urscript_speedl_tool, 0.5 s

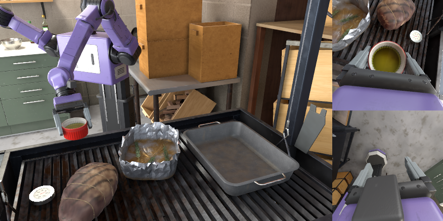R -933 239 1184, 0 100 0, -91 0 42, 94. L -330 452 853, 33 73 -60, -87 0 -49, 91. Camera 578, -1 41 91, 100 2 0

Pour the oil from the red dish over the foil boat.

speedl(in_tool([0.000, 0.000, 0.000, 0.00, 0.00, 0.00]), a=5) # right
rq_move(0) # right
speedl(in_tool([0.002, -0.002, -0.002, 0.00, 0.00, 0.00]), a=5) # left
rq_move(37) # left
